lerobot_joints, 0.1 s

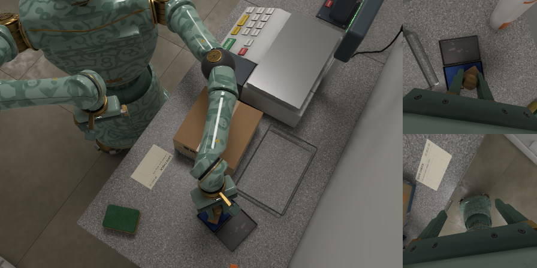R joints 134 15 -96 100 -96 105 -130, 455 -11 989, 0 0 -100, 0 -100 0, 110. L joints 120 20 -106 46 121 -88 62, 760 240 935, 34 6 -94, 17 -99 0, 29. Torso joints 182. Camera 913 153 1900, -37 9 -92, 24 97 0
{"right_j1.pos": 134.2, "right_j2.pos": 14.9, "right_j3.pos": -96.1, "right_j4.pos": 100.2, "right_j5.pos": -96.3, "right_j6.pos": 105.2, "right_j7.pos": -130.1, "right_grip.pos": 100, "left_j1.pos": 119.5, "left_j2.pos": 20.1, "left_j3.pos": -106.0, "left_j4.pos": 46.4, "left_j5.pos": 121.2, "left_j6.pos": -88.3, "left_j7.pos": 61.9, "left_grip.pos": 26, "t1.pos": 181.9}

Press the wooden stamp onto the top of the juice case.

{"right_j1.pos": 134.2, "right_j2.pos": 15.0, "right_j3.pos": -96.1, "right_j4.pos": 100.3, "right_j5.pos": -96.3, "right_j6.pos": 105.2, "right_j7.pos": -130.0, "right_grip.pos": 100, "left_j1.pos": 121.2, "left_j2.pos": 20.5, "left_j3.pos": -105.4, "left_j4.pos": 47.0, "left_j5.pos": 122.4, "left_j6.pos": -90.6, "left_j7.pos": 62.8, "left_grip.pos": 24, "t1.pos": 181.9}
